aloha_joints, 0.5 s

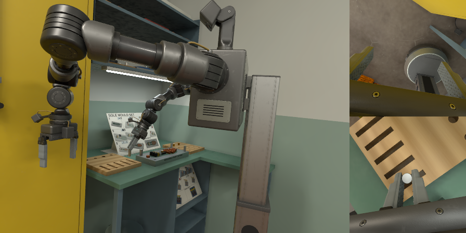R joints 88 38 -120 105 -30 -16 -81, 555 -172 103, 33 38 -86, 76 -65 0, 15. L joints 102 45 -119 99 -68 5 143, 519 362 170, 0 0 -100, 0 -100 0, 110. Torso joints 868. Base. Camera -79 934 409, 32 -94 -9, -94 -33 8
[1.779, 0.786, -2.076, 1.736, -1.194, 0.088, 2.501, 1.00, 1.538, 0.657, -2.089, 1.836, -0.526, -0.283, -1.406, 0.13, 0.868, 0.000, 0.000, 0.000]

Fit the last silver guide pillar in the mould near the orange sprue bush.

[1.782, 0.787, -2.075, 1.738, -1.196, 0.089, 2.501, 1.00, 1.552, 0.922, -2.178, 2.064, -0.482, -0.184, -1.820, 0.00, 0.866, 0.000, 0.000, 0.000]
